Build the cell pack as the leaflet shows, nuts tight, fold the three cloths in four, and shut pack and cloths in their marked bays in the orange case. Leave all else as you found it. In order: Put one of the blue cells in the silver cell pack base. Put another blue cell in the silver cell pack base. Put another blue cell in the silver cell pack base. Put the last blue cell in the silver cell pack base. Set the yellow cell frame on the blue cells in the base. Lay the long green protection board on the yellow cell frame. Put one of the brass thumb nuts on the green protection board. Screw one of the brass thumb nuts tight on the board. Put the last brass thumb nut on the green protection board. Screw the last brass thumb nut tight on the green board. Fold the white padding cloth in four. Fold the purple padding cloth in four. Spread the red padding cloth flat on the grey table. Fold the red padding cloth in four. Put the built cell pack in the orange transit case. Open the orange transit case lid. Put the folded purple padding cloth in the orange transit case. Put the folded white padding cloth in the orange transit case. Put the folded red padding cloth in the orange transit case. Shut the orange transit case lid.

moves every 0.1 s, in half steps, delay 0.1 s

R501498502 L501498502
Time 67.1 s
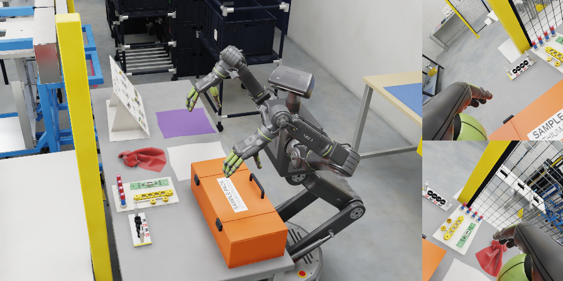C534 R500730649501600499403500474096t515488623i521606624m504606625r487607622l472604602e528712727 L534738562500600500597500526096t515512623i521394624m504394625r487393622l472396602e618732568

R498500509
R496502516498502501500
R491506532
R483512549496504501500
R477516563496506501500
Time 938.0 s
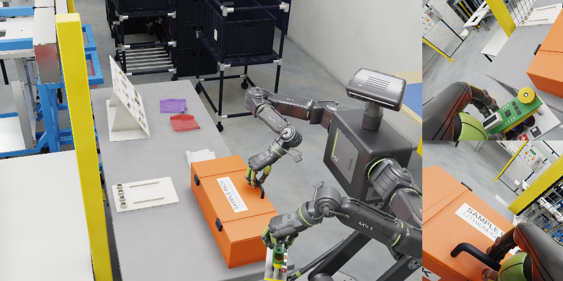C534 R549780593487599495406486468004t515536625i524554626m506557625r490540566l478539559e553734676 L557753491500600500598500482026t516471624i525430625m506430625r490457556l478458551e650726467

Rt500505500i500497499m500495500
Rt500503499i499496498m500499499
Rt501511495i498492497m500497497r500500498l501500499
R501498502t502519491i497490496m499494495r500500497l501500497
Rt503522491i497489496m499492496
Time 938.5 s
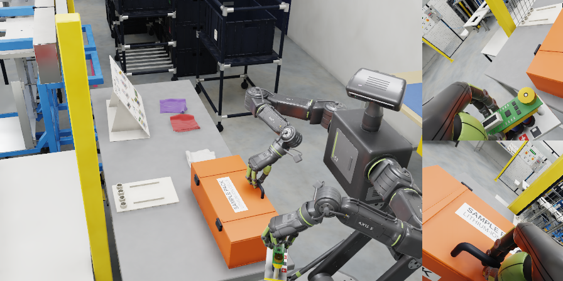C534 R549780593487599495406486468000t515540624i524550625m506551623r490540565l479539559e553734676 L557753491500600500598500482026t516471624i525430625m506430625r490457556l478458551e650726467

Rr500500497l501500497
Rt502520492i497489495m500496498r500500497
Ri497488495l500500498
Rr500500497l500500498
Rl500500498 Lt503465485
R501492502
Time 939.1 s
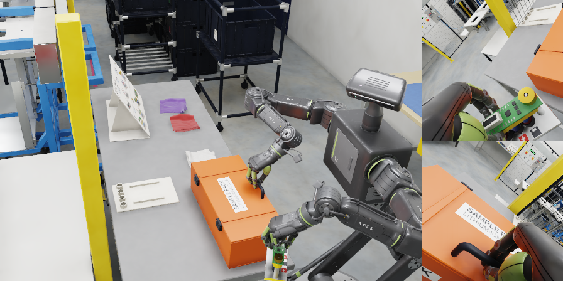C534 R549780593487599495406486469000t515541624i524550625m506548622r490540560l479540554e553734676 L557753491500600500598500482026t516471624i525430625m506430625r490457556l478458551e650726467

R500488500r500501498l500501498
R498486501502500499500
R498484501
R498482501r499501498l500501499
R498482501499498498500
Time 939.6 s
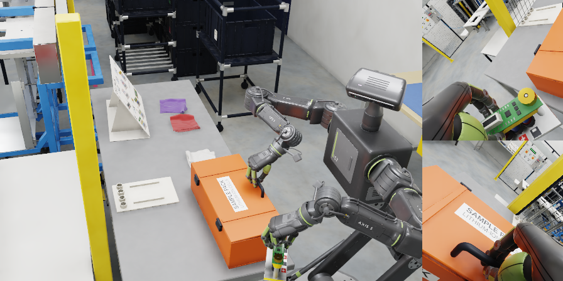C534 R549778593487599496406487469000t515540624i525550625m506548622r491541558l479541552e553733676 L557753491500600500598500482026t516471624i525430625m506430625r490457556l478458551e650726467

R498482501
R498484501r500502499
R498484501500500500500
R498484501
R498484501499500498500
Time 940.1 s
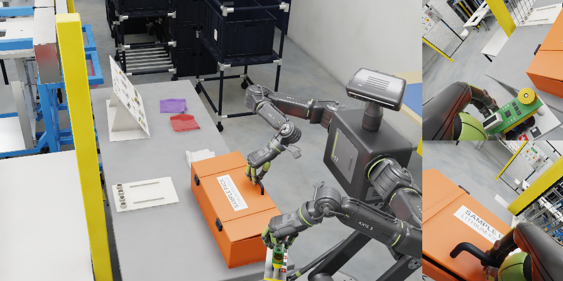C534 R548775592489599496406488468000t515541624i525550625m506548622r490543556l478541551e553732676 L557753491500600500598500482026t516471624i525430625m506430625r490457556l478458551e650726467

R498484501
R498484501
R498484501500498500500
R498484501
R498484501499500498500e502484499
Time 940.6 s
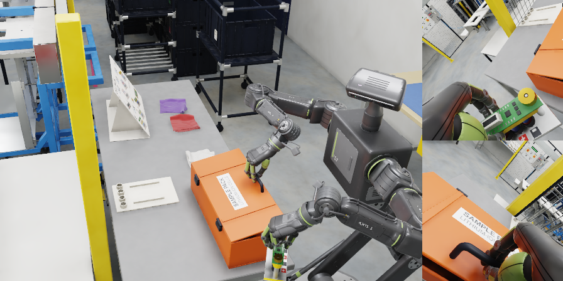C534 R547772592490599496406489468000t515541624i525550626m506548622r490543556l478541551e553730676 L557753491500600500598500482026t516471624i525430625m506430625r490457556l478458551e650726467

R498486501
R498484501
R498484501502498499500
R498486501
R498486501500500500500t503519492i495487495
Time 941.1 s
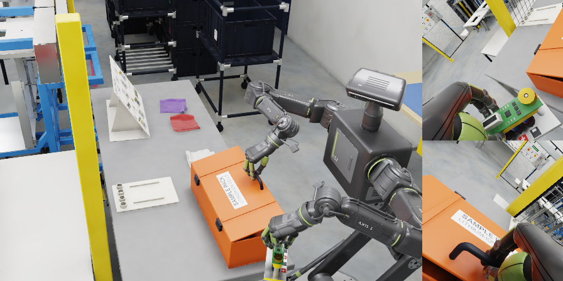C534 R546769592491600497406491468000t515541623i525550626m506548622r490543556l478541551e553727676 L557753491500600500598500482026t516471624i525430625m506430625r490457556l478458551e651726467

R496484501
R496486501499500498500
R496486501
R496486501
hold
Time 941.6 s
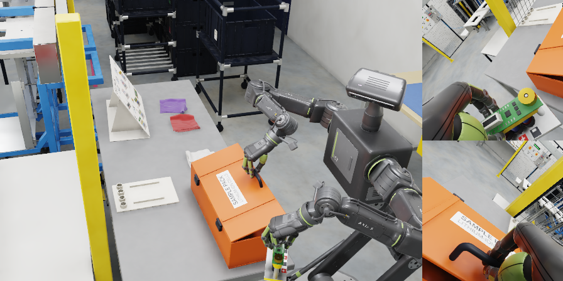C534 R545766591492600497405492468000t515541623i522551626m506548622r490543556l478541551e553726676 L557753491500600500598500482026t516471624i525430625m506430625r490457556l478458551e651726467

Li497519494
R503494503
hold
hold
hold
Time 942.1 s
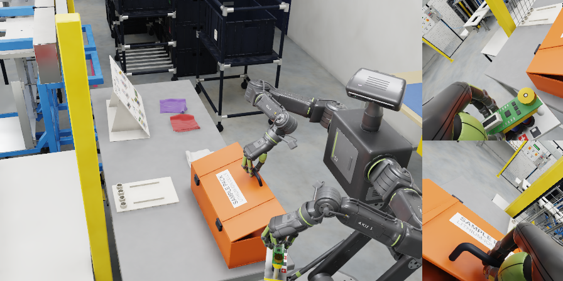C534 R544765591492600497405492469000t515541623i522551626m506548622r490543556l478541551e554725675 L557753491500600500598500482026t516471624i524430625m505431625r490457556l478458551e650726467

R499488502500498500500t502519492
R494478502501498498500
R490472501
R489470499499500498500
R485468498499500498500
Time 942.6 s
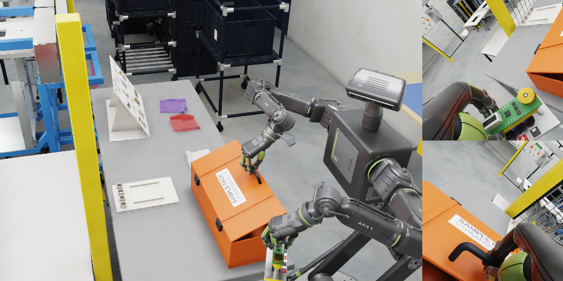C534 R543761590494600498405494468000t515541623i522551626m506548622r490543556l478541551e554724675 L557753491500600500598500482026t516471624i524430625m505431625r490457556l478458551e651726467

R482466497501500498500t501518493i497485494
R480464496501500498500
R478462496501500496500
R476462497501500496500i501483493
R474462497
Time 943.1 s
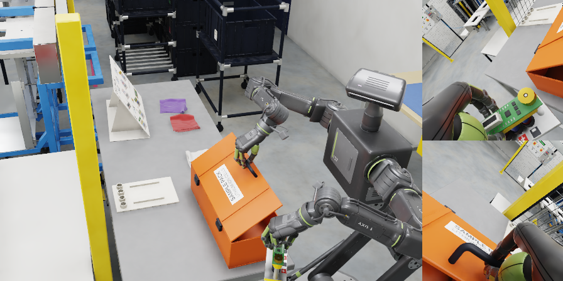C534 R537754588498600500405498468000t514541623i518552626m506548622r490543556l478541551e554720673 L557753491500600500598500482026t516471624i524430625m505431625r490457556l478458551e651726467

R472464496499500498500
R469464495499500496500t500517493
R469466495501500496500
R469468495
R471470494499500498500
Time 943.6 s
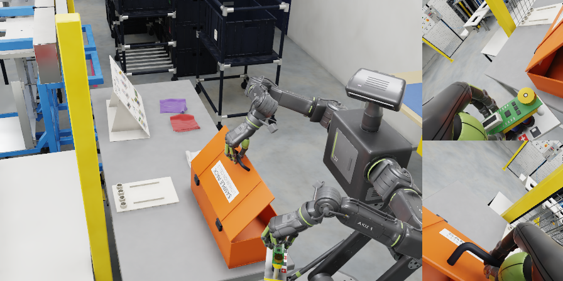C534 R528746585503600502405503468000t515542623i519552626m506548622r490543556l478541551e553718669 L557753491500600500598500482026t516471624i524430625m505431625r490457556l478458551e651726467

R472472496499500498500 Lt502465485m500517494
R474472497499500498500e501486483
R476474497t499517493e501486483
R480476498498500501500e500494485
R483478499500500500500e499496484
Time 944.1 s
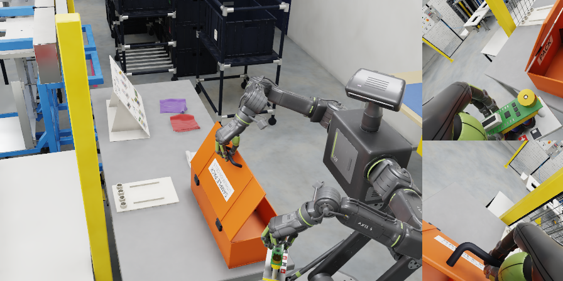C534 R520742583506600503406507468000t515542623i519552626m506548622r490543556l478541551e553715664 L557753491500600500598500482026t514471624i524430625m506430626r490457556l478458551e651726467

R492482502t498516493e501494489
R499484504e501496498
Re502496499
hold
Rt497516493 Lt505466485m500518493
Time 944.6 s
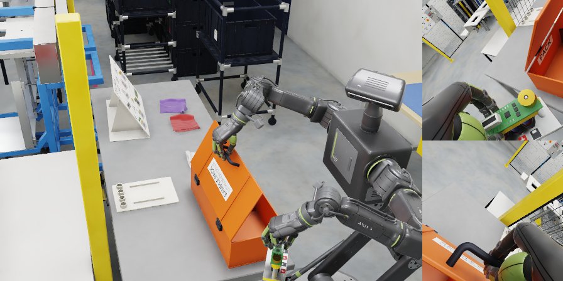C534 R519741582507600503406507468000t514541623i519552626m506548622r490543556l478541551e553714662 L557753491500600500598500482026t514471624i524430625m506430626r490457556l478458551e651727467

hold
hold
hold
R494486502496500501500t496516493
R487486498
